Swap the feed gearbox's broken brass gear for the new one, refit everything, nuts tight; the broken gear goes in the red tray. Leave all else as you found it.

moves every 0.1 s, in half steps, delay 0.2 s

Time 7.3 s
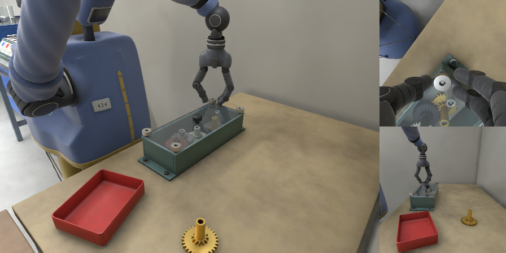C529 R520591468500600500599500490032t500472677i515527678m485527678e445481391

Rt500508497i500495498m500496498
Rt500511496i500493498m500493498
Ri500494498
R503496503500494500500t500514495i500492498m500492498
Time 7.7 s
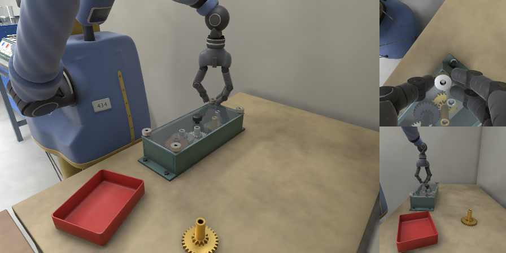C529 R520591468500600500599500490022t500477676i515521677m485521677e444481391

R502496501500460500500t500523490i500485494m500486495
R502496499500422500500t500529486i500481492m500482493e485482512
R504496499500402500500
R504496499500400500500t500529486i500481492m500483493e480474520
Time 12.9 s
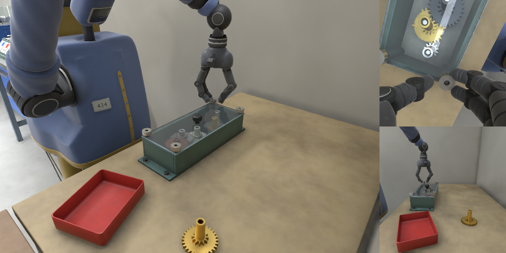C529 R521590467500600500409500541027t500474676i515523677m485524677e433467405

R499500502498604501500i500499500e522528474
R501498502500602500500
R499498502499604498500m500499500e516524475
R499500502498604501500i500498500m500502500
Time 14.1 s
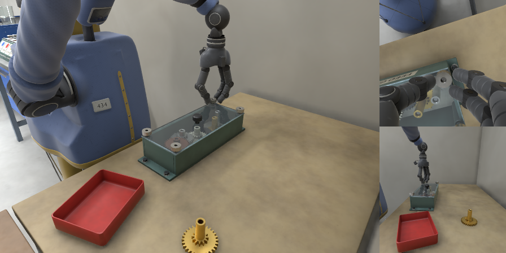C529 R520590467500600500589500546023t500478677i515525678m485521678e445483389

R501498504500500500500t500527489i500481494m500484493
Rt500532485i500480492m500481491
R503498503t500530485
R503498503500486500500t500527487i500484494m500485494
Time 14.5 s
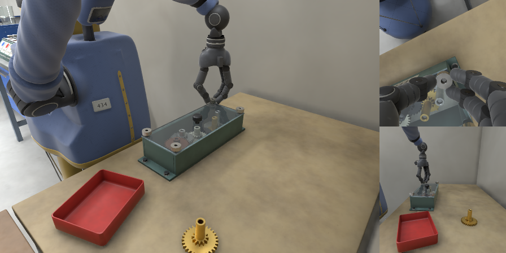C529 R520590468500600500595500533016t500479676i515520677m485515677e445483389

R503498503500448500500t500523490i500487496m500488496
R503498503500414500500t500519492i500490497m500492497e485480514
R501498504500398500500t500517493i500491497m500493497
R499498504500394500500t500515495i500492498m500494498e478474520
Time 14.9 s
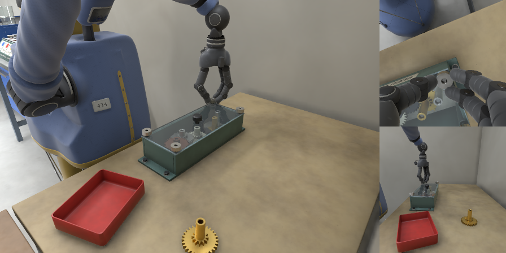C529 R520590467500600500589500546015t500480676i515520677m485515676e445483389

R501498504500392500500t500514495
R501498504501394502500t500513495i500492498m500494498e481474522
R501498504501394502500
R501498502500394500500t500512496e481474523
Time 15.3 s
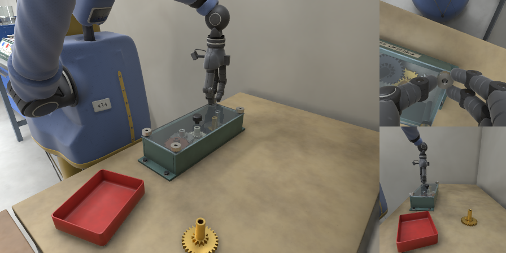C529 R520590467500600500535500594016t500480676i515521677m485516677e441477393

R501498502500392500500i500492497
R501498502500394500500e480474528
R501498502500394500500t500511496
R499498502500394500500e479474532
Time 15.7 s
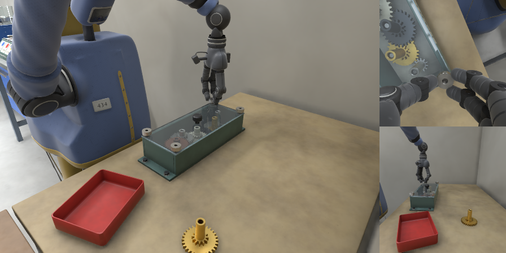C529 R521590468500600500461500592016t500481676i515522677m485517677e437472399

R499500502501394502500
R498498501500394500500e480474534
R500498500500394500500
R498498501500394500500e478476537
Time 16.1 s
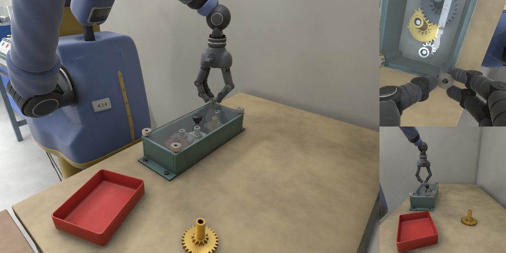C529 R521590469500600500409500541016t500481676i515522677m485517677e433467405

R500498500500394500500
R499498498500394500500
R499498498500394500500e480476540
R499498498500394500500
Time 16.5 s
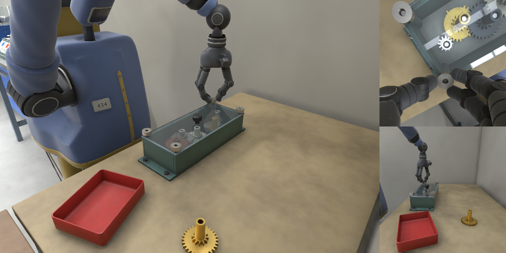C529 R521590469500600500405500467016t500481676i515522677m485517677e429462413

R499498498500392500500
R501498498500390500500e481480544
R501498498500388500500
R501498498500388500500e480480551
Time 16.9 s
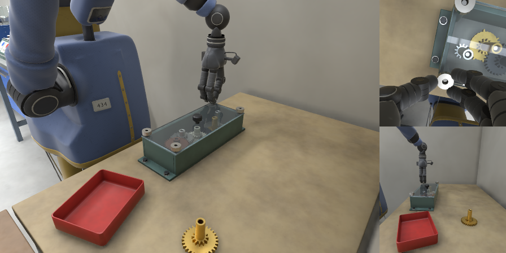C529 R520590469500600500454500411016t500481676i515522677m485517677e425457421

R503498497500390500500
R504498499502388499500e482484550
R504498499502390499500
R504498499500396500500t500509497i500495499m500496499
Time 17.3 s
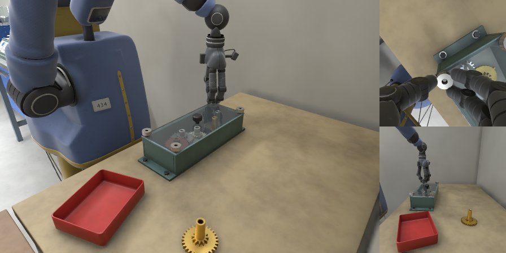C529 R519590469499600500531500405016t500480677i515521677m485517677e421453431

R504498501499434498500t500503499i500498500m500499500
R505498503499482498500t500499500i500501500m500501500e504504484
R505498503500536500500t500499500i500503500m500503500e517514446
R503496503500576500500t500498500i500504500m500504500
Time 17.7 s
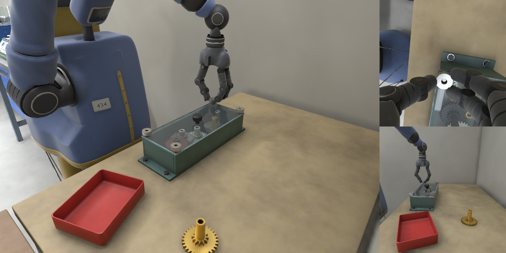C529 R519590468500600500583500444017t500479677i515521677m485516677e418451440

R503496505499598498500t500498499i500504500m500504500
R503496505499606498500i500501500
R503498505500608500500t500499499i500498500e521518455
R503498503500608500500t500498500i500498500m500502500
